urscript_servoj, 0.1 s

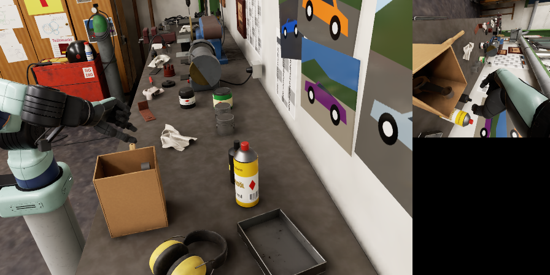R joints 97 38 70 86 23 75 -153, 455 -270 276, 74 9 -67, -12 99 0, 29, tips 15 16 124, 15 77 125, 7 43 74, -10 40 66, -21 39 59. Camera 637 -1025 664, 1 87 -49, 99 -6 -9
servoj([1.6998, 0.6699, 1.2144, 1.5019, 0.3935, 1.3101, -2.6727])
rq_move(177)
set_thumb([0.015, 0.016, 0.124])
set_index([0.015, 0.077, 0.125])
set_middle([0.007, 0.043, 0.074])
set_ring([-0.010, 0.040, 0.066])
set_little([-0.021, 0.039, 0.059])

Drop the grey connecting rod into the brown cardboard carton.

servoj([1.7889, 0.5980, 1.2666, 1.4984, 0.4435, 1.3885, -2.6559])
rq_move(178)
set_index([0.016, 0.077, 0.126])
set_little([-0.021, 0.040, 0.059])
